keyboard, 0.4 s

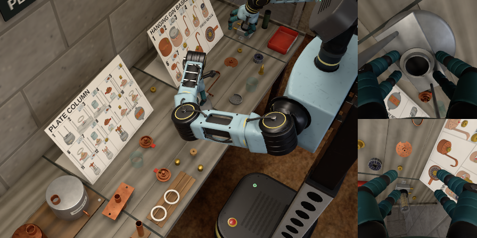R 261 1114 1264, -21 94 25, -94 -27 22, 58, tips 19 -37 131, 19 37 131, -19 37 131, -19 -37 131. L 63 1230 967, 0 100 0, 43 0 -90, 53, tips 19 34 130, 19 -34 131, -19 -35 131, -19 34 131. Base. Camera 1358, 0 82 58, 100 0 0

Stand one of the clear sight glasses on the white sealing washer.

L> r41 s1
